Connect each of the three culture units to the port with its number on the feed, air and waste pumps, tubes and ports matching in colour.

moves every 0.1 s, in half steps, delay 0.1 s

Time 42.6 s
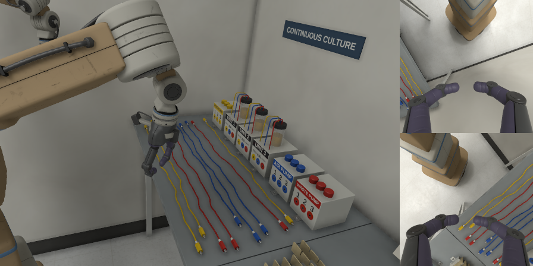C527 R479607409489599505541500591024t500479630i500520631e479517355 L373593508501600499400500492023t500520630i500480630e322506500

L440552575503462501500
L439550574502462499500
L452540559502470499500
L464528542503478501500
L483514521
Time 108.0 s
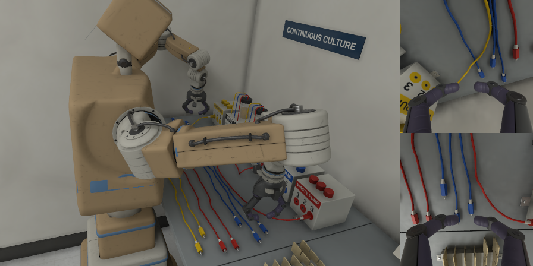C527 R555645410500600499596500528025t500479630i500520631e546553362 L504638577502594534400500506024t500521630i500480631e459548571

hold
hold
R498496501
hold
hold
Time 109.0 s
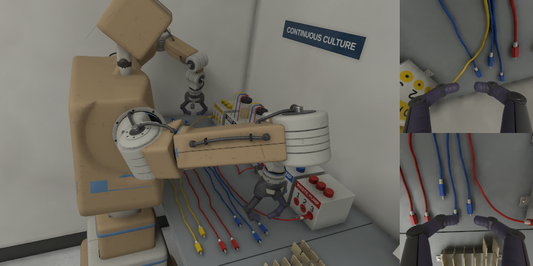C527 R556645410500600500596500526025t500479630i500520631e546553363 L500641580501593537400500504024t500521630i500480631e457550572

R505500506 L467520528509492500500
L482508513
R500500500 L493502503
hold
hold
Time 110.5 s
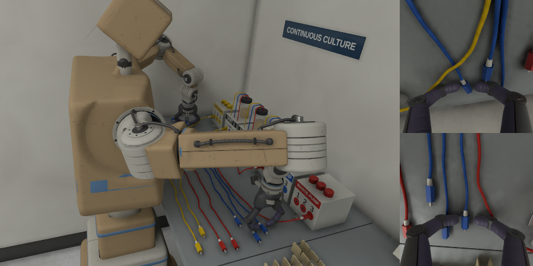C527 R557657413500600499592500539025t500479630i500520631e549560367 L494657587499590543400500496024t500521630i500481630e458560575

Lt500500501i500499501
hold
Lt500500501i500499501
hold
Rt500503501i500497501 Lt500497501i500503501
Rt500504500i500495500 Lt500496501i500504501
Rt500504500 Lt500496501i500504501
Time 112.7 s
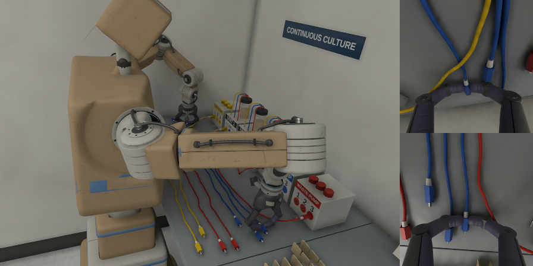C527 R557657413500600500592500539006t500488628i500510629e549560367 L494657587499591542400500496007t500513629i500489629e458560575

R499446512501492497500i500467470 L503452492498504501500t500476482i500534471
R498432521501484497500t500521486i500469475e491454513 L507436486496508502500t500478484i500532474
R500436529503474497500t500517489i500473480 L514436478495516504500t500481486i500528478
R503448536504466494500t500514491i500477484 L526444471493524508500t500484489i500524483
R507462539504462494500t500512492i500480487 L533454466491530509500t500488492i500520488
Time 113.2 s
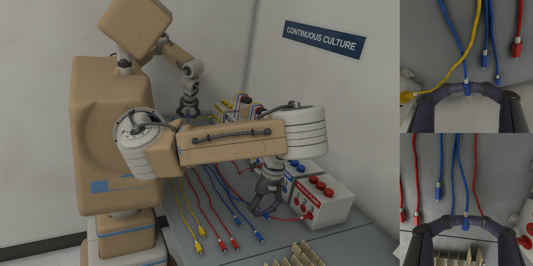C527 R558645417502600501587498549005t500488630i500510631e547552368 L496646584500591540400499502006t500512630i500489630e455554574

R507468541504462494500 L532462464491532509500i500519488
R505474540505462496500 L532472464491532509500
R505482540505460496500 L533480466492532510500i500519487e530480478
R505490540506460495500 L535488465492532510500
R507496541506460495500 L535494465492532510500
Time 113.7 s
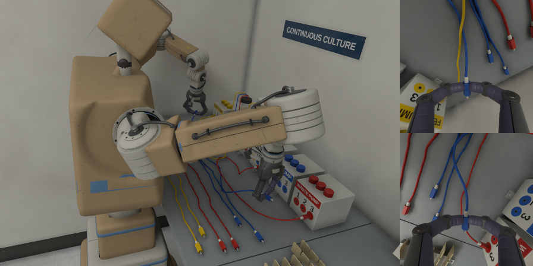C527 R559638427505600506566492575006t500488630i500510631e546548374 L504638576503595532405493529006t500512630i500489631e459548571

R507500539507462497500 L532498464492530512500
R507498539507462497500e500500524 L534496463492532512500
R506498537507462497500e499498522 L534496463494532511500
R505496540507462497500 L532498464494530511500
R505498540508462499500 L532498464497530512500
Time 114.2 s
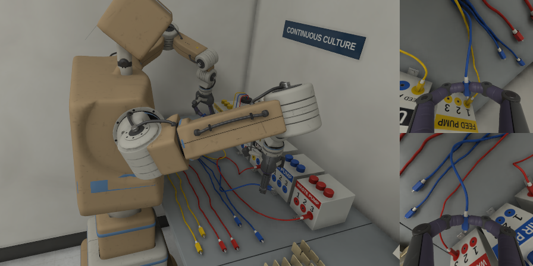C527 R561638438505599513536486592006t500488630i500510631e546547380 L514637567501597526418486556006t500512630i500489631e468546565

R507498539508462499500 L536496464497532512500
R508500536508462499500 L535498465497532512500
R507498539508462499500 L534498463497532512500
R507498541508460499500 L535498460499530513500
R507500541508462499500 L536498462501530513500
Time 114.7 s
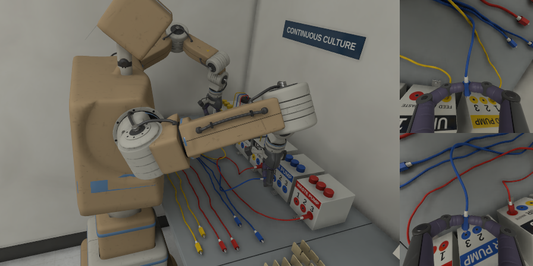C527 R563638449500598520503480598006t500488630i500510631e546549386 L523638558496597523439480576006t500512630i500489631e479546555

R507500539509462500500 L534500463501530513500
R506500537507464501500 L532500464501530513500
R503498531507468501500 L524500471502524510500
R502498523504476500500 L517498479502518505500
R501498513 L508498488501510502500
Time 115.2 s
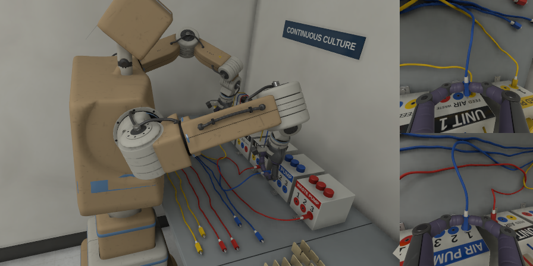C527 R565638459492596525472474592006t500488630i500510631e545551394 L532638549491596525462473589006t500512630i500489631e489548542

R498498505502496499500
L497498499500500500500
L497496499
hold
hold
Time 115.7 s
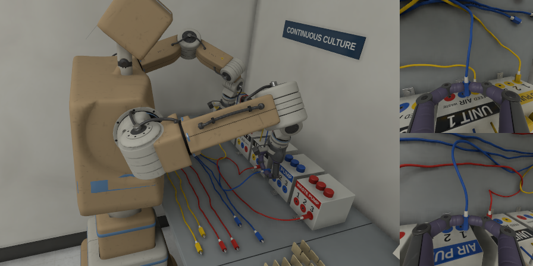C527 R565638461491596526466472590006t500488630i500510631e545552395 L533638548491596526467472590006t500512630i500489631e491549539

hold
L496498500
L495498502
hold
hold
Lt500489493i500520486
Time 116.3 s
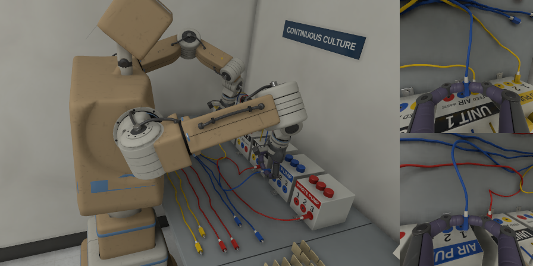C527 R565638461491596526467472590006t500488630i500510631e545552395 L533638548491596526467472590006t500512630i500489631e490548540

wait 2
R499508498 L499508498
R502520499498500501500 L502522499
R502536499 L506536499
R503542501 L509542500
R508532503 L512534501
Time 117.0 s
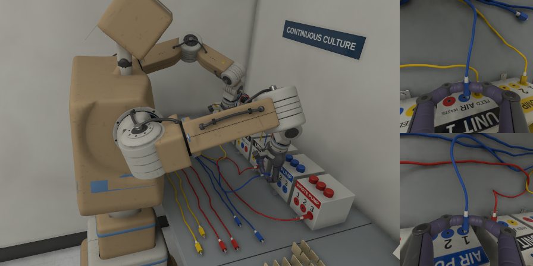C527 R566644461490596525467473590006t500488630i500510631e545554397 L534644548491596526467472590006t500512630i500489631e492552539

R513518505 L515518504500500500500
R516506506 L515504504
R516500506 L515500504
R513498505 L513498505
R512496503 L511498504
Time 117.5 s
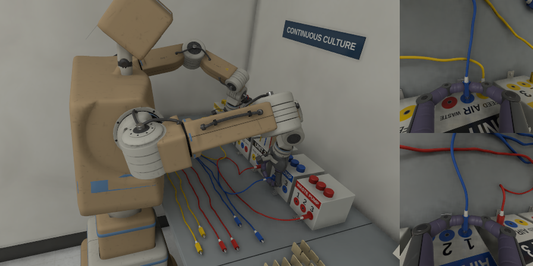C527 R570648463490596525467473590006t500488630i500510631e545559401 L538648550490596526467472590006t500512630i500489631e495557536

R512498503t500515490i500477484 L511498506t500486491i500523482
R515498504t500517488i500474480 L514498507t500484490i500526479
R515498504t500519485i500471476 L516498506t500482487i500529475
R518496505t500521483i500468472 L516496506t500480485i500531471
R518496505t500523481i500466469 L516496506t500477481i500533469
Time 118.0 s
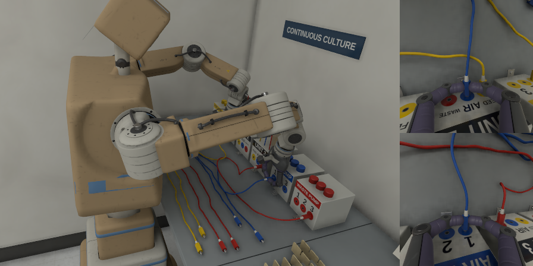C527 R571648463490596525467473590006t500488630i500510631e544560403 L539648550490596526467472590006t500512630i500489631e497559533

R520496506501500497500t500524480i500465466 L519496507t500476480i500534467
R520496506 L519496507
R515498504 L519496507
R515496504
hold
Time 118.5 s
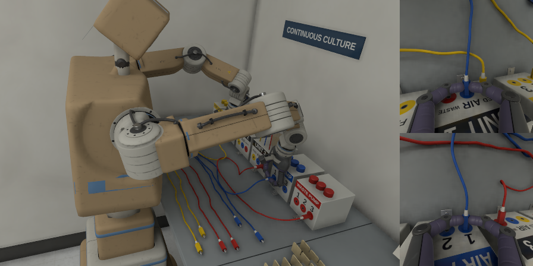C527 R572648463490596525466473590006t500488630i500510631e544561405 L540648551490596526467472590006t500511630i500489631e497561531

hold
R504496500 L503498501
R495496498 L495496498
R494496496 L492496497
R494496496
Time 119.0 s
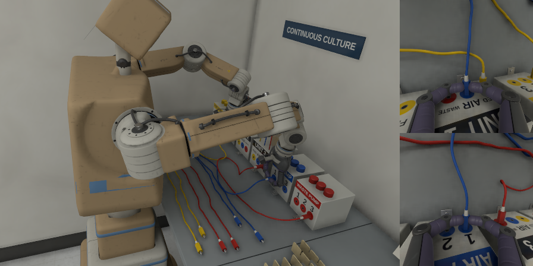C527 R572648463491596526467473590006t500488630i500510631e545560403 L540648551491596526467472590006t500511630i500489631e497560533

hold
hold
Rt500521483i500468471 Lt500479483i500532472
Rt500516489i500475482 Lt500485489i500524482
Rt500506497i500490495 Lt500495497i500510495
Rt500499500i500501500 Lt500501500i500499500
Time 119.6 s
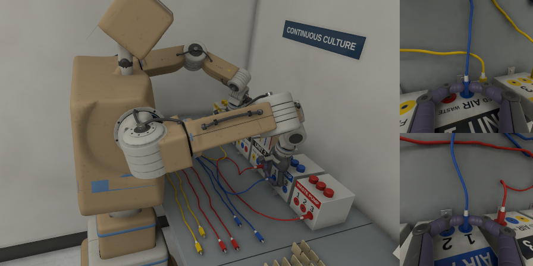C527 R572648463491596526466473590006t500488630i500510631e545560402 L540648550491596526467472590006t500512630i500489631e496558534

Rt500497500i500503500 Lt500503500i500497500
Rt500495500i500505500 Lt500505500i500495500
Rt500490499i500511499 Lt500510500i500490499
Rt500494500i500509499 Lt500507500i500492500
R497498499i500505499 Lt500503500i500495500
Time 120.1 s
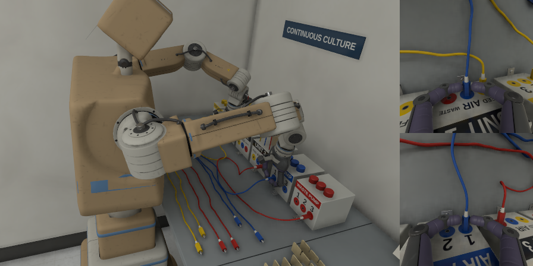C527 R571648463491596526466473590017t500482630i500515631e545559402 L540648550491596526467472590017t500518630i500484631e496558534

Li500499500
Rt500501500
R497496497 L497494497
R496488495 L495480494
R497480493 L492462488500498500500
R497468488e496476495 L484452490499490498500
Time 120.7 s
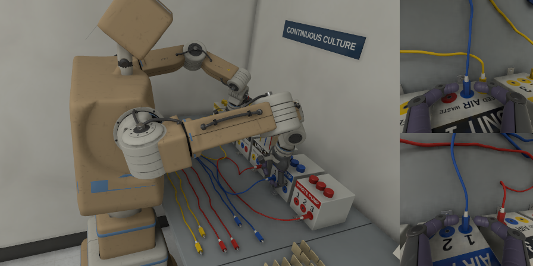C527 R571647463491596526466473590024t500479630i500521631e545559401 L540647550491596526467472590025t500521630i500480631e496558534

R494460483500502500500 L476452495498478496500e488468508
R489458472498508501500 L467468509498468495500
R486466460496514500500 L463482515498464495500
R482480455495520498500 L460494518498462495500
R481488454495522498500 L461494520498462495500e479494536
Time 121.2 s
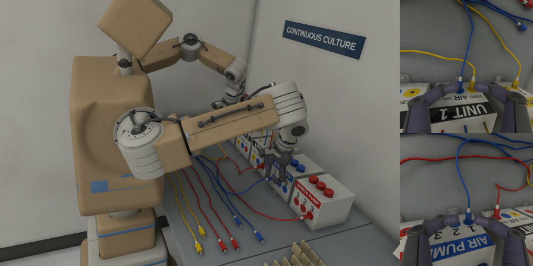C527 R570639457492597525471474592024t500480630i500520631e545551395 L534638550490597523449475582025t500521630i500480631e491550540

R480494452494524501500 L463496519499462492500e476490535
R481494449494524501500 L461496520499462492500e474492536
R480496450493524499500 L461496520499460494500
R481496454493524499500 L462496517499462494500
R483498453494524501500 L462498517501462493500
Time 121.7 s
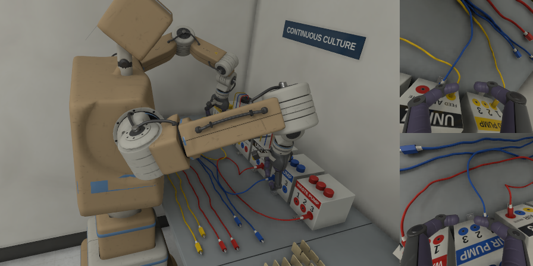C527 R566638445498598521491479597024t500480630i500520631e546548383 L525638555489598518423480560025t500521630i500480631e483548550

R482498451494524501500 L461498520501462493500e472496530
R480498452494524501500 L463498519501462493500e473490523
R481496454494522501500 L462496517504462494500e473492523
R481498454494522501500 L462498517504462494500e474500525
R481498454493524503500 L462498517504460494500
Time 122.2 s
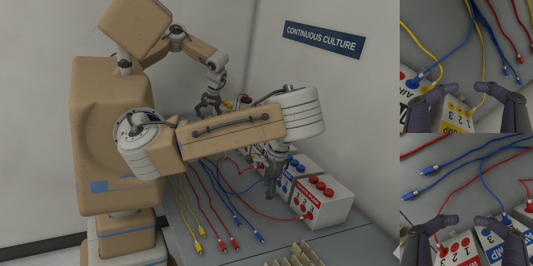C527 R562638433502599516511484598024t500480630i500520631e545547374 L516638560489598516406485531025t500521630i500480631e475546559

R481498454493524503500 L464498518504462494500
R481496454495524502500 L464496518504462494500
R482498451494524501500 L462496517504462494500
R483500453494524501500 L464498516505462496500e476498515
R483502453493524503500 L462502517505462496500e480492509
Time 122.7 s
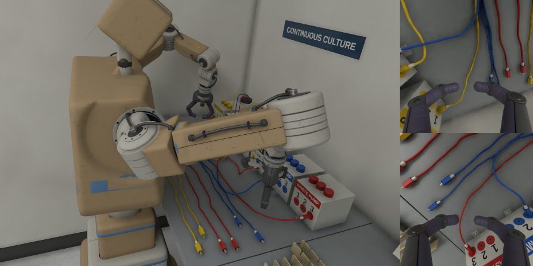C527 R558638421504599510532489594024t500480630i500520631e544546365 L507638565490598515401490496025t500521630i500480631e466547566

R483506453493524503500 L464504516507462497500
R481510454495522502500 L464508516507462497500
R480514452495522502500 L464514518507462497500
R482518451495524504500 L463518519507462497500
R483520453495524504500e496510477 L464520516507462497500
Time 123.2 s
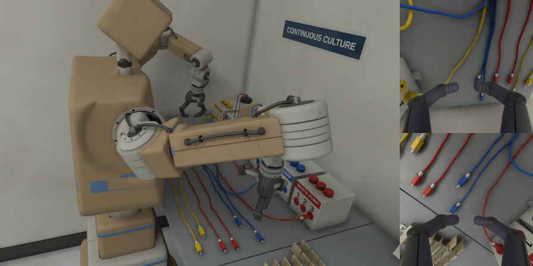C527 R554640409503600504551495586024t500480630i500520631e543548358 L498640570488598517407495463025t500521630i500480631e460548570

R484520459495522504500 L464518516505462498500
R486516465495518502500 L465516516505464498500
R489514472496514502500 L473514514506472499500
R493510479498510501500 L480510509504480500500
R495504489 L489504505502490499500
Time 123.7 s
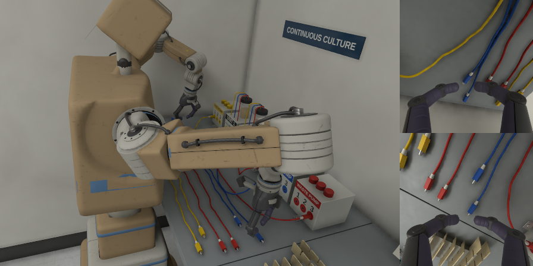C527 R550645399501600500566500575024t500480630i500520631e542550352 L489645574484597517424499436025t500521630i500480631e455552574

L494500501502496499500
hold
hold
hold
hold
L499496498
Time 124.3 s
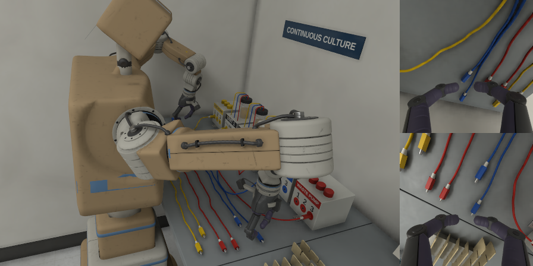C527 R550646398500600500567500574024t500480630i500520631e542551351 L488646575484597518427500432025t500521630i500480631e455553574

L501496497
hold
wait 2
B496501500
B484502500
B469504501
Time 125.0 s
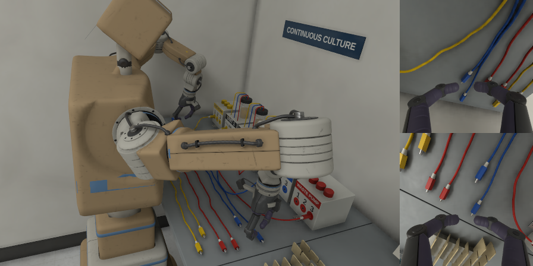C527 R550646398500600500567500574024t500480630i500520631e542551351 L488646574483597518427500432025t500521630i500480631e455552574

B462505501
B465504501
B479502500
hold
hold
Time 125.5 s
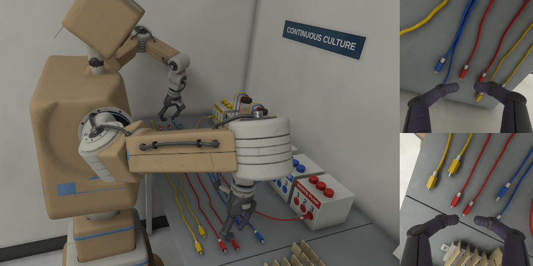C527 R534645395501600500567500574024t500480630i500520631e527551348 L472646571484597518427501432025t500521630i500480631e440552570

hold
hold
R495510494 L495504498
R501528493500502500500 L502518499
R504542494 L506530499
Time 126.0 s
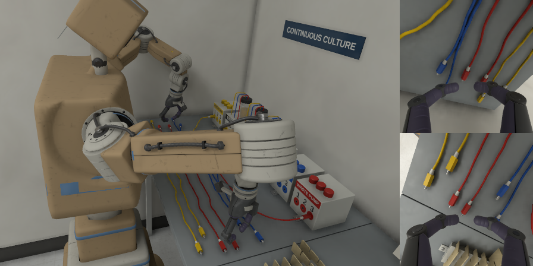C527 R535648394500600500567500574024t500480630i500520631e527551348 L473647571484597518427500432025t500521630i500480631e440553570

R503540497 L505532498
R499532498e509534500 L502530499
R497524503e509532500 L497526499
R494516511 L497522499
R492506517 L499518498
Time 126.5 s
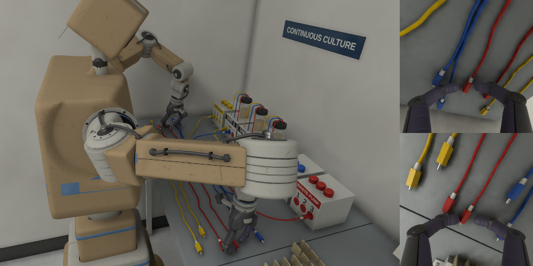C527 R536657394500600500568500574024t500480630i500520631e530559348 L474655571483597518427500432025t500521630i500480631e443557570

R493502514502500499500
L497502499
hold
hold
hold
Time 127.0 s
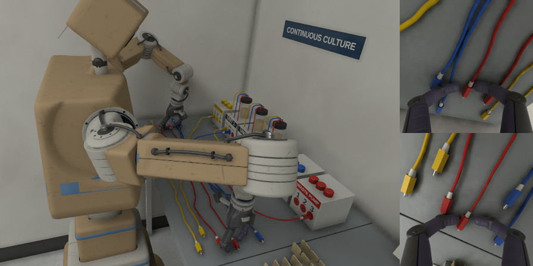C527 R535657397500600500568500574024t500480630i500520630e531560351 L475657571484597518427500432024t500521630i500480630e444559570

hold
Rt500504500i500495500 Lt500495500i500505500
hold
hold
Rt500503500i500496500 Lt500497500i500504500
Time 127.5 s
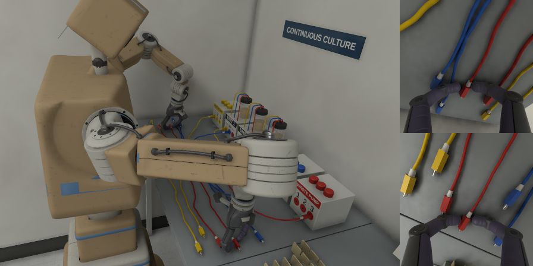C527 R535657397500600500568500574017t500483629i500516630e531560351 L475657571484597518427500432017t500516630i500483630e444559570

Ri500496501 Li500504500
Rt500499500i500499500 Lt500498501i500504501
Rt500508495i500484491 Lt500501500i500502500
Rt500517488i500473479 Lt500498499i500505498
Rt500522484i500469473 Li500506497
